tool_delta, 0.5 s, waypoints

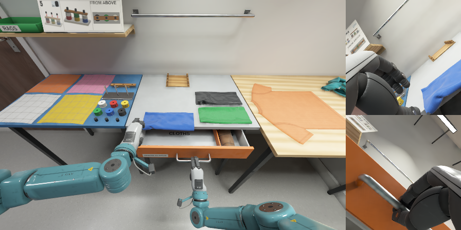R 99 614 307, 1 28 96, 0 -96 28, 0, tips 15 41 123, 20 49 124, 6 47 123. L -130 442 338, 1 79 61, 0 61 -79, 36, tips 15 -22 124, 21 -72 125, 4 -72 125. Base. Head 0 45. Camera 1292, 0 71 71, 100 0 0

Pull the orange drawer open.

R500487445499500500500t503527486i499485492m499495497 L500500499500500500501t500500500i500500500m500500500 B499500500 E500500
